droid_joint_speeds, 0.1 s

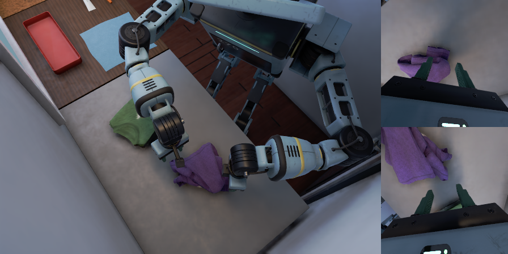R joints 129 5 -98 66 -80 87 -8, 583 1 898, -1 0 -100, 93 -38 -1, 56. L joints 120 42 -86 96 89 -93 -7, 545 220 882, 0 0 -100, 88 48 0, 56. Torso joints 347. Base. Camera 847 218 1827, -37 -21 -90, -54 84 2

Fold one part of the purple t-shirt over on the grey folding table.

[-0.06, -0.03, -0.03, -0.04, -0.03, -0.05, -0.02, 0.49, 0.01, 0.01, -0.12, 0.00, 0.00, 0.12, 0.00, 0.49, 0.002, 0.000, 0.000, 0.00]
